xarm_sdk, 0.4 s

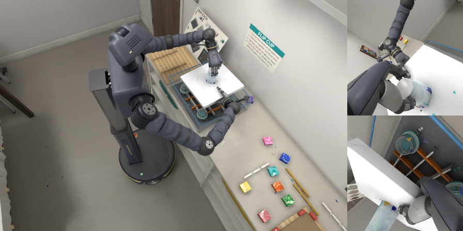R 560 8 186, -20 98 7, 18 11 -98, 0, tips 16 34 122, 21 48 125, 4 47 123, -13 47 121, -28 48 109. L 535 91 272, 11 -9 -99, 0 100 -9, 44, tips 16 -14 124, 24 -73 125, 6 -72 125, -10 -42 56, -22 -42 51. Base. Camera 88 -720 1274, 12 48 -87, 97 -24 0
right.set_servo_cartesian([560.0, 7.7, 186.1, -85.7, -11.4, 10.8])
right.set_gripper_position(0)
right.move_thumb(15.6, 34.2, 122.3)
right.move_index(20.8, 48.4, 124.6)
right.move_middle(4.5, 46.9, 123.1)
right.move_ring(-12.8, 47.1, 121.2)
right.move_little(-28.3, 48.0, 108.6)
left.set_servo_cartesian([535.1, 90.7, 272.2, -175.0, 6.5, -179.3])
left.set_gripper_position(389)
left.move_thumb(15.9, -13.6, 124.3)
left.move_index(24.3, -72.8, 125.4)
left.move_middle(5.8, -72.4, 125.4)
left.move_ring(-10.0, -42.4, 56.1)
left.move_little(-21.9, -42.3, 50.8)
base.move(0.0, 0.0, 0.0)

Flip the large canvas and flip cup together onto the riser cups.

right.set_servo_cartesian([552.4, 8.0, 155.2, -81.8, -7.4, 10.4])
right.move_thumb(16.3, 58.3, 112.5)
right.move_index(17.8, 21.7, 109.0)
right.move_middle(5.1, 34.7, 115.0)
right.move_ring(-12.8, 46.9, 121.1)
right.move_little(-28.6, 47.8, 109.2)
left.set_servo_cartesian([534.5, 88.0, 235.3, -176.6, 1.5, -179.5])
left.set_gripper_position(256)
left.move_thumb(16.0, -24.4, 123.4)
left.move_index(22.9, -68.4, 124.9)
left.move_middle(5.8, -66.6, 123.8)
left.move_ring(-10.4, -41.9, 56.7)
left.move_little(-21.4, -41.9, 51.1)
base.move(0.3, 0.0, 0.0)
